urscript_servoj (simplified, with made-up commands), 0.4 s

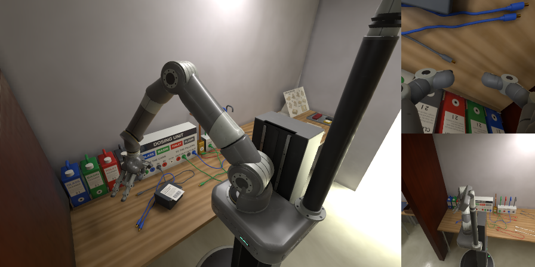R joints 73 41 10 102 -13 40 -107, 325 -505 156, 11 -2 -99, 83 55 8, 38, tips 0 -32 158, 30 125 157, 0 30 160, -30 125 157. Torso joints 862. Base. Camera 448 278 841, -50 -72 -48, -82 58 -1
servoj([1.2700, 0.7097, 0.1782, 1.7796, -0.2264, 0.6962, -1.8644])
rq_move(192)
set_thumb([0.000, -0.032, 0.158])
set_index([0.030, 0.125, 0.157])
set_middle([0.000, 0.030, 0.160])
set_ring([-0.030, 0.125, 0.157])
set_torso([0.862])
set_base([0.000, 0.000, 0.0000])

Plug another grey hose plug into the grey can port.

servoj([1.4357, 0.9032, 0.3042, 1.5832, -0.4084, 0.7871, -2.4160])
set_thumb([0.000, -0.031, 0.158])
set_middle([0.000, 0.029, 0.160])
set_ring([-0.030, 0.124, 0.157])
set_base([0.000, 0.000, -0.0001])
